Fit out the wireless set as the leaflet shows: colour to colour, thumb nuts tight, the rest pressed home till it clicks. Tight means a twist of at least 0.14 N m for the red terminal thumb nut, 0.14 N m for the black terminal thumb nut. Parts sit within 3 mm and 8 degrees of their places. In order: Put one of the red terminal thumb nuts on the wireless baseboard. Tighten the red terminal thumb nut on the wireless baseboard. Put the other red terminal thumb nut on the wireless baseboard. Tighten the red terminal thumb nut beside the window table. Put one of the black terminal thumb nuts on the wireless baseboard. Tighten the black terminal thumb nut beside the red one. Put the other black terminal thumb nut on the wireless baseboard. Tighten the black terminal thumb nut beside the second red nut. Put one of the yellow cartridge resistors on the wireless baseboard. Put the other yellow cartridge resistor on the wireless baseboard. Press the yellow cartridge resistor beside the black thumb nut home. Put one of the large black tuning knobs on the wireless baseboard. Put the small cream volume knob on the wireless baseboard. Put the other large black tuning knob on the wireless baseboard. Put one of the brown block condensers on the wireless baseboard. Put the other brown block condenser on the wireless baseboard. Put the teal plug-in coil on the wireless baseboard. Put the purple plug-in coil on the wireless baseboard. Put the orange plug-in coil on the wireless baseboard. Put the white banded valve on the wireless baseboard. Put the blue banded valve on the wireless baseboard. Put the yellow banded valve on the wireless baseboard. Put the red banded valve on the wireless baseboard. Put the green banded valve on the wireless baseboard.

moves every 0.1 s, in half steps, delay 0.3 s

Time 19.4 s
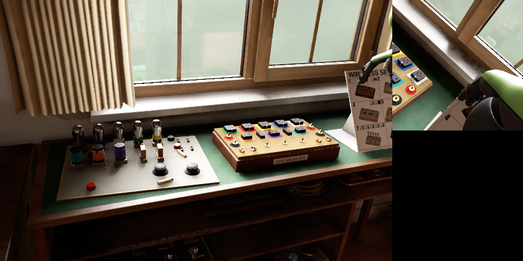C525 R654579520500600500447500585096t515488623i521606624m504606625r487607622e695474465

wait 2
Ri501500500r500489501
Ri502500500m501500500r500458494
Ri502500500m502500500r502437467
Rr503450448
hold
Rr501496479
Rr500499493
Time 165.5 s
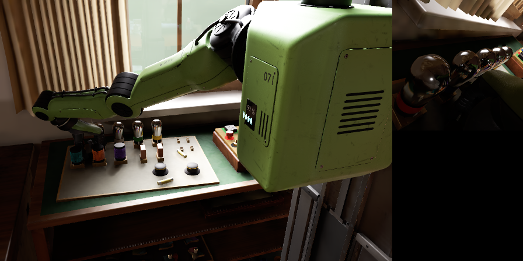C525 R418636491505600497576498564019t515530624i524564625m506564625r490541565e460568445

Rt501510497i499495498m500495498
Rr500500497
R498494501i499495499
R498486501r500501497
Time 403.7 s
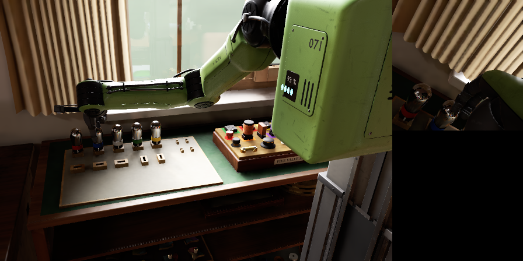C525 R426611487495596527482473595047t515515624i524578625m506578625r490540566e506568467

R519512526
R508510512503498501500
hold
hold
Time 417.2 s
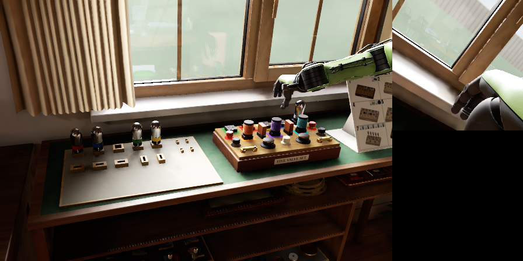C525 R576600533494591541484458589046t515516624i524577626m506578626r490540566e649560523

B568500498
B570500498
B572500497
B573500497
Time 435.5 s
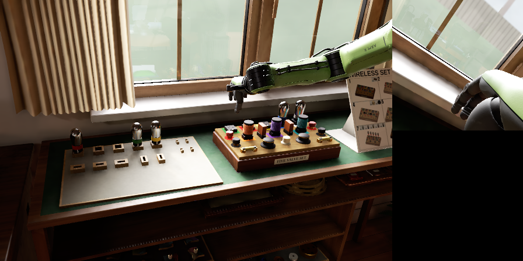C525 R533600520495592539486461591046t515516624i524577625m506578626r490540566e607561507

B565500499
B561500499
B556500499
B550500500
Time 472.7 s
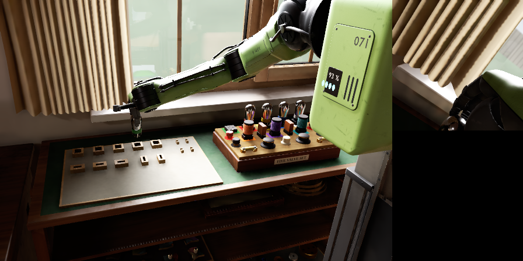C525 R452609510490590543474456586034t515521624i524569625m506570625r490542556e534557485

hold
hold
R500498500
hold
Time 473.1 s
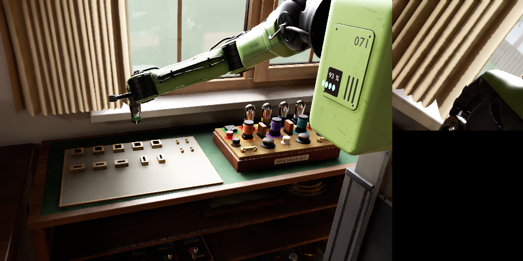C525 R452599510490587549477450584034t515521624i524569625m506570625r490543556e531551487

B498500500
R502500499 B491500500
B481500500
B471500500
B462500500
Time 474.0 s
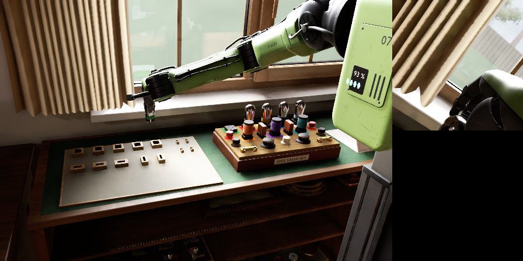C525 R466599514491586549477450583034t515521624i524569625m506570625r490543556e543551491

B433500501
B431500501
B432500501
B435500500
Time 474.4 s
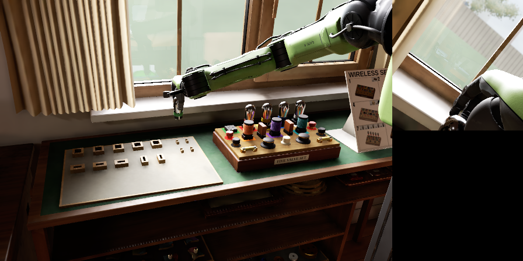C525 R491599522491586549477450583034t515521624i524569625m506570625r490543556e567551499

Rt499510498i499495499m501496499r500501500 B438500500
B443500500
B448500501
B455500501
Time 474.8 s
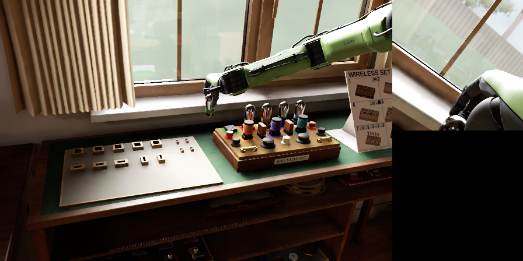C525 R519599531490586549477450583034t515521624i524569625m506570625r490543556e595551508

B465500500
Rt502510498i499496499 B474500500
B484500500
B493500500
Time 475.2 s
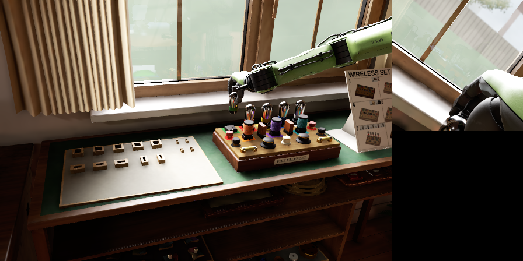C525 R539599538490586549477450583034t514521624i524569625m507571626r490544556e616551515

hold
hold
hold
hold
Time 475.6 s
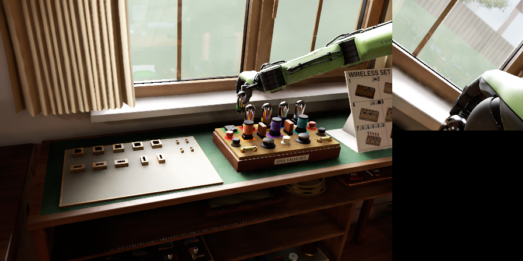C525 R545599540490586549477450583034t515521624i524570625m507571626r490544556e624551518

R495496492498498501500
R485496481494496502500
R475500466489494502500
R470504455486492500500
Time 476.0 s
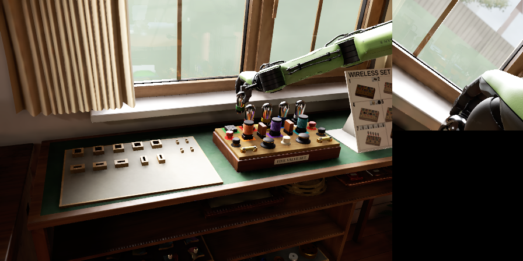C525 R544599540490587549477450583034t515521624i524570625m507571626r490544556e624551518

R468510452483492499500
R470518455483494499500
R481522472486496497500
R492522488493498497500
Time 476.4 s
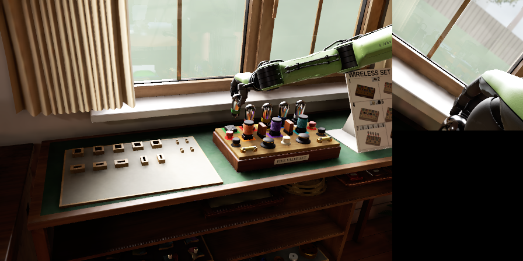C525 R539599531488590541473457586034t515521624i524570625m507571626r490544556e622556515

R499514498
hold
R500500500500500500500
R499500498
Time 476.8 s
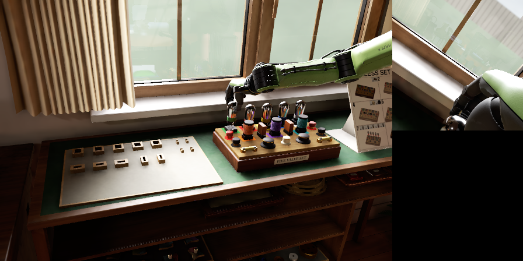C525 R535604526488594533471465589034t515521624i524570625m507571626r490544556e620563510

hold
R500502500499502498500
R500504500498504497500
R500506500497504499500
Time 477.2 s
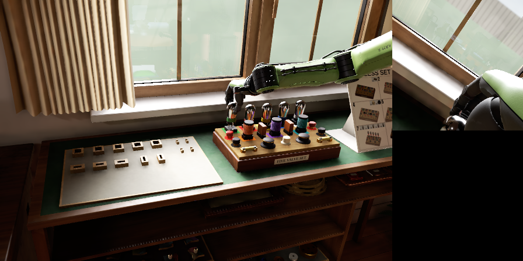C525 R535604526488594533470465589034t515521624i524570625m507571626r490544556e620563510

R498506501
R500508500
R500508500
R500506500500500500500
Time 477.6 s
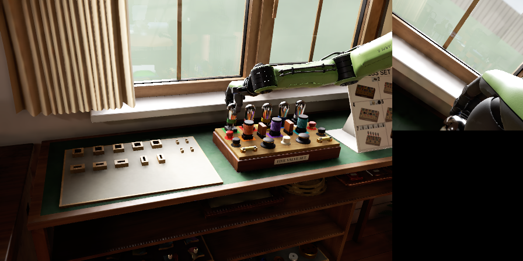C525 R535605526490594532472467590034t515521624i524570625m507571626r490544556e619564509

R500502500
hold
hold
R500502500500500500500t502515497i499493498m499493497
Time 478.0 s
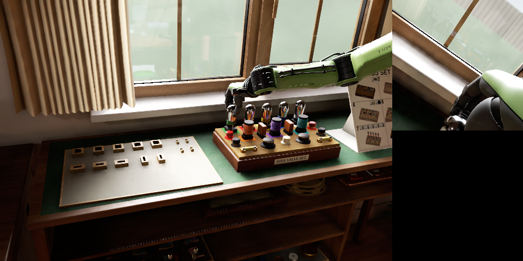C525 R535607526490594531472467590034t515521624i524570625m507571626r490544556e619565508

R500508500t502518496i499492498m499491497
R500510500498500501500t502519496i499491498m499491497
R500508500
R500508500t502520495i499491498m500490497
R501510502499500498500t502523494i498489498m500489497
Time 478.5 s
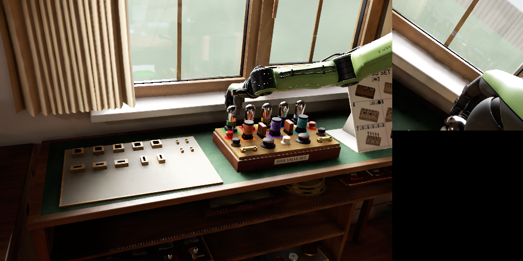C525 R535608527490595531472468590033t516521624i524569625m506570625r490544556e619565508

Rt502525493i498488497m500488496
Rt502526493i498487497m500487496
hold
hold
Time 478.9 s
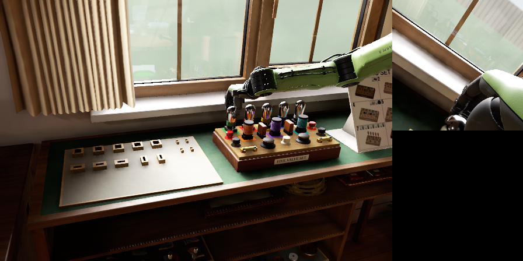C525 R535608526489595530472468590032t516522624i524569625m506570625r490544556e619565508

R501504502
R500500500
R500498500500500500500
hold
R500498500t501523494i498489497m499489496
Rt501518495i499491498m499491497
hold
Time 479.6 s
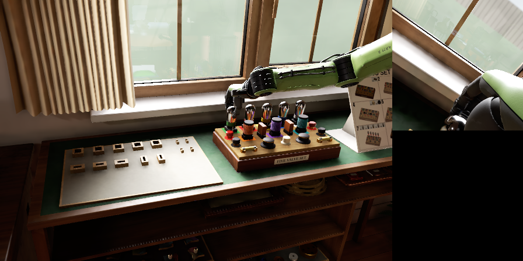C525 R535608526490595530472468591032t516522624i524569625m507570625r490544556e619565508

Rm500491497
Rt501514497i499494499m500493498
Rt500505499i499498499m500498499
Rt500499500i500501500m500501500
Rt500498500i500502500m500502500
R502496499t500497500i500503500m500503500
R502486496502500499500t500496500i500504500m500504500
R503474491504500499500t500496500i500506500m500505500r500498504
R503456483506500501500t500498500r500497506
R506440477507500503500r500497507
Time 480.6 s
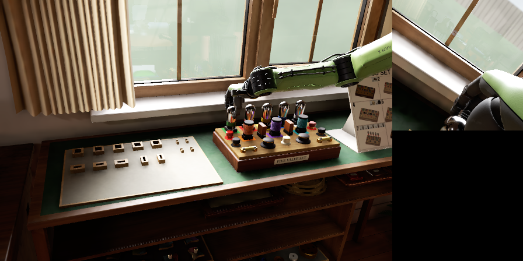C525 R535608526489595530472468590038t515519624i524571625m506572625r490544556e619565508

R510428465508498504500t500501500r500499505
R517428453509494506500t500497500i500504500m500504500r500500504
R521438441505490508500t500494500i500507500m500507500
R525452433500488507500
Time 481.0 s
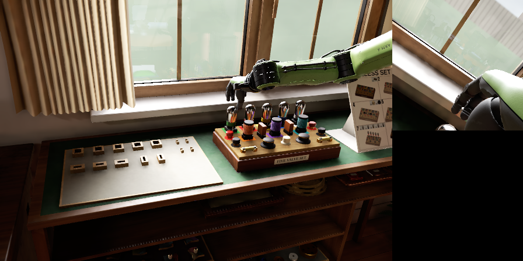C525 R536599523489593534472464589046t515515624i524577625m506577625r490540562e619562510

R526470430497486507500
R525484433494486506500
R520494446493488504500
R513498465494492502500
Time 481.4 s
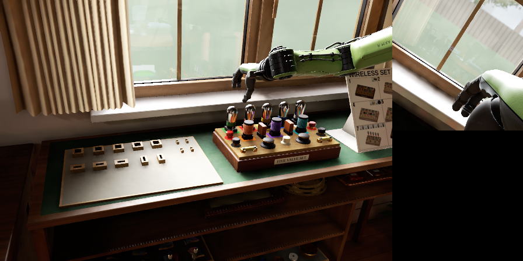C525 R540585511481591537469459586057t515511624i524583626m506583625r490540566e619558513

R505500482
hold
R499502498
hold
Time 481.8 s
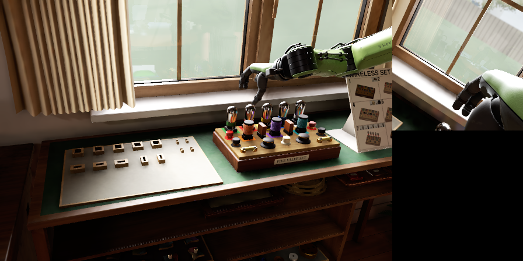C525 R544583499474591531463461584059t515510624i524584625m506584625r490540566e621559513

hold
hold
hold
hold
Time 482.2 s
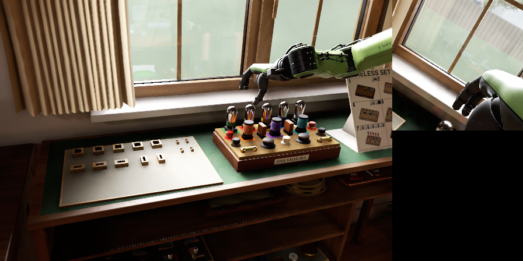C525 R544583499474592531462462584059t515510624i524584625m506584625r490540566e621559512

hold
hold
hold
hold
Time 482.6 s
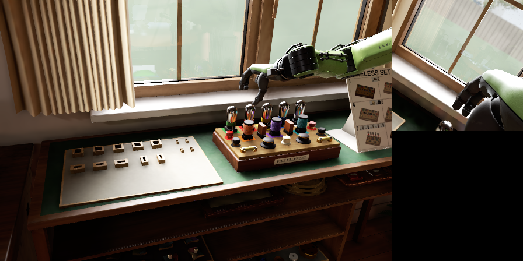C525 R544583499475592531462462584059t515510624i524584625m506584625r490540566e620559512

hold
hold
hold
hold
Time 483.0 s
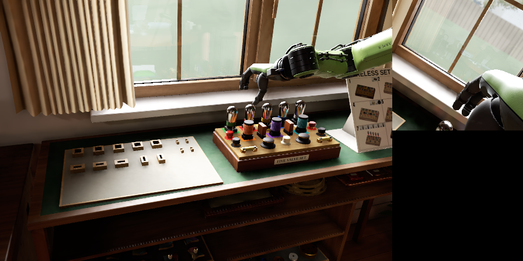C525 R544583499475592531462462584059t515510624i524584625m506584625r490540566e621559512

done
